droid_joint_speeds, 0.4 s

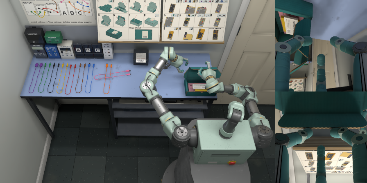R joints 71 10 -66 118 62 -143 65, 591 -7 1039, 94 -2 -35, 19 86 47, 40, tips 0 -27 146, 24 14 147, -24 14 146. L joints 88 32 -72 69 -107 90 58, 657 135 969, 21 -51 -83, 68 69 -25, 40, tips 0 28 147, 25 -14 147, -24 -14 147. Torso joints 283. Base. Camera -571 433 2421, 57 1 -82, 1 -100 -1

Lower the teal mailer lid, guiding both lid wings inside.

[0.24, 0.36, 0.51, -0.22, 1.32, 0.13, 0.72, 0.72, 0.000, -0.002, 0.002, 0.000, 0.000, 0.000, 0.000, 0.000, 0.000, 0.00, 0.00, 0.00, 0.00, 0.00, 0.00, 0.00, 0.72, 0.000, 0.000, 0.000, 0.000, 0.000, 0.000, 0.000, 0.000, 0.000, 0.001, 0.000, 0.000, 0.000]
